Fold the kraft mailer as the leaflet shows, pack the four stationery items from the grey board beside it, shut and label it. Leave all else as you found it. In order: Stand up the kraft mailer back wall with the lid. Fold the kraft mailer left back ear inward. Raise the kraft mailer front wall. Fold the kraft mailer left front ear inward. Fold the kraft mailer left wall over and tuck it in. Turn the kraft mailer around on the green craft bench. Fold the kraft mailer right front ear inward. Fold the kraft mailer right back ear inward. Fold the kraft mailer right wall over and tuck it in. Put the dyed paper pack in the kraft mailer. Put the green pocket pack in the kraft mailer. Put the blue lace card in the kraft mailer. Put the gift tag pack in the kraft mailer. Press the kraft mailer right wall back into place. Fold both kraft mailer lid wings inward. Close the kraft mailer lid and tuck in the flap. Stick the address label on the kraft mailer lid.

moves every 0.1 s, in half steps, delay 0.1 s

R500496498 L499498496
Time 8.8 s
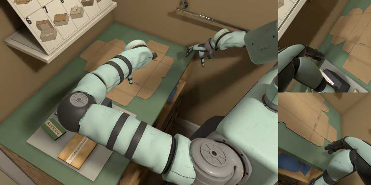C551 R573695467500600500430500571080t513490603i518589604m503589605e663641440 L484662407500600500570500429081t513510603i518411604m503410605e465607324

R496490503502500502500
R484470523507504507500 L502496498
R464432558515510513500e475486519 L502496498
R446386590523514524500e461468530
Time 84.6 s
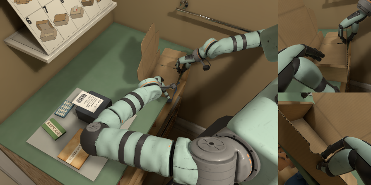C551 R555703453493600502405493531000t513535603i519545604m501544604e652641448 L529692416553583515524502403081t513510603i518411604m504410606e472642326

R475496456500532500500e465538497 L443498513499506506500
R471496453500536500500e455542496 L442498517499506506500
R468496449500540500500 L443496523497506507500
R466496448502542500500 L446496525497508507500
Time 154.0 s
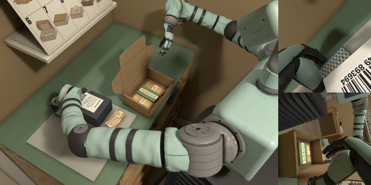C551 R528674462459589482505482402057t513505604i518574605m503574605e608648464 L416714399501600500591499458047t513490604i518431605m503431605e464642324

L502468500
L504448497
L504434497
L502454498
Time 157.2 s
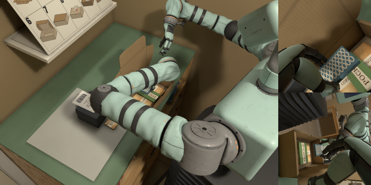C551 R528674462459589482505482402057t513505604i518574605m503574605e608648464 L511693420500600499582499443047t513490604i518431605m503431606e477636356

L495560495
L490552488
L495536493
L499518496
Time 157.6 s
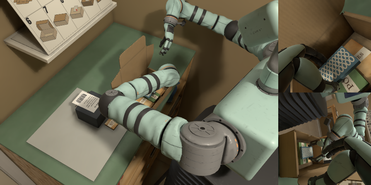C551 R528674462459589482505482402057t513505604i518574605m503574605e608648464 L512706423500600499582499442047t513490604i518431606m503431606e480645356

L502504498i498513498m501508498
hold
hold
hold
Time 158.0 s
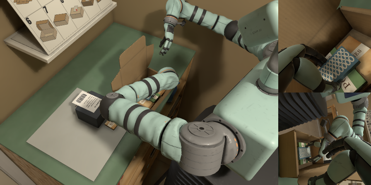C551 R528674462459589482505482402057t513505604i518574605m503574605e608648464 L512709422500600499582499442047t513490604i517431605m504431605e481647356

hold
L499498496
hold
L499496496
hold
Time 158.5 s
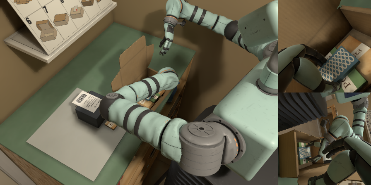C551 R528674462459589482505482402057t513505604i518574605m503574605e608648464 L512709422501600499582499442047t513490604i517431605m504431605e481647356

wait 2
Lt500489499i500506499m500504499
Lt501500500i500501500m500501500
Lt500501500i500499500m500499500
Lt500501500i500498500m500498500
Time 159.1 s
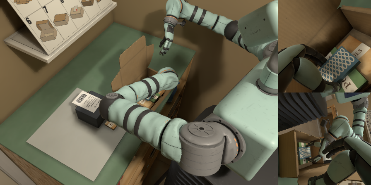C551 R528674462459589482505482402057t513505604i518574605m503574605e608648464 L512709422501600499582499442049t513492605i517430605m503431605e481647356

Lt500501500i500498500m500497500
Lt500502500i500497500m500497500
Lt500508500i500492500m500492500
Lt500507500i500494500m500494500
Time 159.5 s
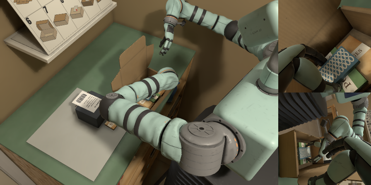C551 R528674462459589482505482402057t513505604i518574605m503574605e608648464 L512709422501600499582499442054t513494605i517427605m503427605e481647356

hold
Li501499500
Lm500499500
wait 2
L499466496
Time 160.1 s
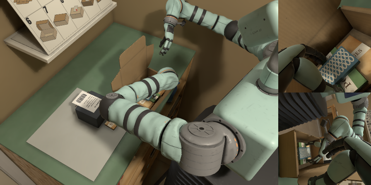C551 R528674462459589482505482402057t513505604i518574605m503574605e608648464 L512709422501600499582499442066t513500605i518422605m503422605e481647356

L497434493t500503500i500497500m500497500
L491420487500504500500t500508500i500491500m500491500
L488424480500514500500t500512497i500487497m500487498
L480450471500530500500t500515494i500485494m500484495
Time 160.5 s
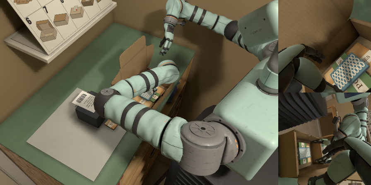C551 R528674462459589482505482402057t513505604i518574605m503574605e608648464 L511696421501600500580499440079t513506604i518414605m503415605e477640355

L475478466500546500500t498513494i500489494m500487495
L473490464500554500500i500491494m500492496
L473492464502554500500t499505498i500494496
L473492464502554500500e468484419
